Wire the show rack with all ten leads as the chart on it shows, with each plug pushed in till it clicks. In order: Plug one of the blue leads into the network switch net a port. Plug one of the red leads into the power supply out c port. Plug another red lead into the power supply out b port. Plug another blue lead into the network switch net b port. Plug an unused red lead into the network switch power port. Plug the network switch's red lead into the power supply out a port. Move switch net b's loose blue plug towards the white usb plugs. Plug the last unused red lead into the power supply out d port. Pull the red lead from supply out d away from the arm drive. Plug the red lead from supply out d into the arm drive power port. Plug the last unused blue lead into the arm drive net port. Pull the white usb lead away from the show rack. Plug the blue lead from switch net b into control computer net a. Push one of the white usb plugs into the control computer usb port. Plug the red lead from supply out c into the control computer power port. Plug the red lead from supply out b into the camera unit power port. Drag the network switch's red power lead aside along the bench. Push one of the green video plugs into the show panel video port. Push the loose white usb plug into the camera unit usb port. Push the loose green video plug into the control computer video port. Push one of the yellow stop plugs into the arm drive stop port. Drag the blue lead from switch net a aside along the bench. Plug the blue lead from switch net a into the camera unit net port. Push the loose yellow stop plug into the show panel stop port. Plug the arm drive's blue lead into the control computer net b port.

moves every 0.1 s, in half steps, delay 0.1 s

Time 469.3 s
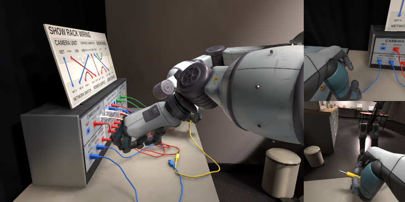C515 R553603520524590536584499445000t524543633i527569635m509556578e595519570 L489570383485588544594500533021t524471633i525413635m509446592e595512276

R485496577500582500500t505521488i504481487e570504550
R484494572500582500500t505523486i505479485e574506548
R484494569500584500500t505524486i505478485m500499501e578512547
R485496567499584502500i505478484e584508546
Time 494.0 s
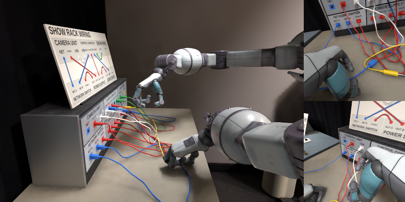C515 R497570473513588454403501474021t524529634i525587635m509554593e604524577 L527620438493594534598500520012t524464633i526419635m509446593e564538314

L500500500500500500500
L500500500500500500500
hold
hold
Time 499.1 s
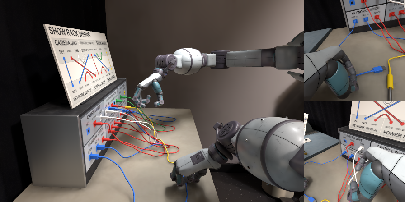C515 R497570473513588454403501474021t524529634i525587635m509554593e604524577 L528619409493594533598500520000t524452633i528435636m509444579e583533288

hold
Lt501495497i501504496m500501502
Lt500501499i500497498m500501507
Lt500507500i499490499m500503510
Lt500508501i499489500m500501506
Lt500507501m500500503
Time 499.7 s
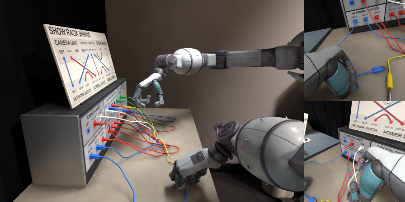C515 R497570473513588454403501474021t524529634i525587635m509554593e604524577 L528619409493594533598500520000t524454633i528432634m509446585e583533288

Lm500499505
hold
Lt500499500i500501500
L500498500t500503500i499498500
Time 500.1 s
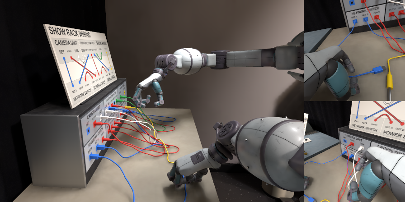C515 R497570473513588454403501474021t524529634i525587635m509554593e604524577 L528619409493594533598500520006t524460633i527423635m509446591e583533288

L500496500t500506500i499494500
L500490500e498488499
L500482500e498486499
L500468503506502502500e511484483
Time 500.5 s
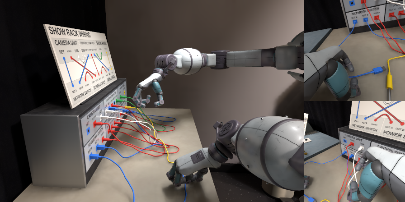C515 R497570473513588454403501474021t524529634i525587635m509554593e604524577 L528618409493594533598500520013t524465633i526418635m509446593e583532288

L500458503516508502500e527484473
L498458516520510503500
L495470535518508504500
L495488539512506502500
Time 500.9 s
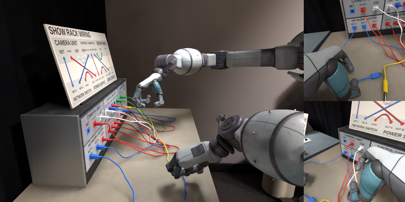C515 R497569473513588454403501474021t524529634i525587635m509554593e604524577 L528609412493590543599500515014t524466633i526417635m509446593e586529285

L494500531
L496504518
hold
hold
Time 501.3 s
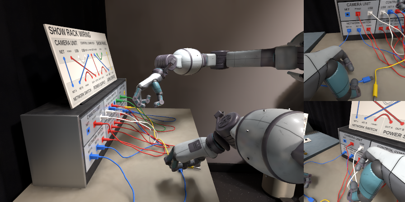C515 R496570474513588454403501474021t524529634i525587635m509554593e604524577 L527608418494588546599500513014t524466633i526417635m509446593e584531287

hold
L500500500
Lt500504500i500496500
Lt500508500i499493500
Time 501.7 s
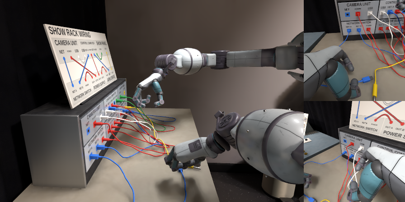C515 R497570473513588454403501474021t524529634i525587635m509554593e604524577 L527608418494588546599500513015t524467633i526416635m509446593e584531287

Lt500510502i499490501
Lt498511507i498489507
Lt497511512i497491511
Lt497509515i497490516
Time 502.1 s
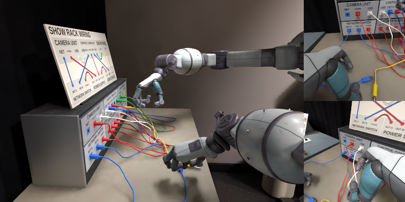C515 R497569473513588454403501474021t524529634i525587635m509554593e604524577 L527608418494588546599500513032t523478638i524405640m509446593e584531287

Lt499507512i498497511
Lt501503507i499496507
hold
Li500498501
